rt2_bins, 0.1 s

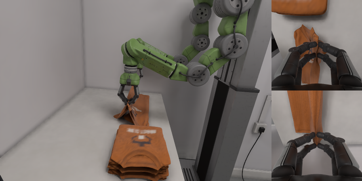R 454 -226 127, 1 0 -100, 100 0 1, 0, tips 18 -9 144, 18 7 143, -18 8 144, -18 -8 144. L 464 186 126, 1 0 -100, 100 0 1, 0, tips 19 9 144, 18 -6 143, -18 -8 143, -18 8 143. Base. Camera 406 918 435, 3 -95 -32, -100 -6 7

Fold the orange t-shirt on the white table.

0 121 128 135 128 128 128 255 128 128 128 128 128 128 128 128 128 128 128 128 121 128 135 128 128 128 255 128 128 128 128 128 128 128 128 128 128 128 128 128 128 128
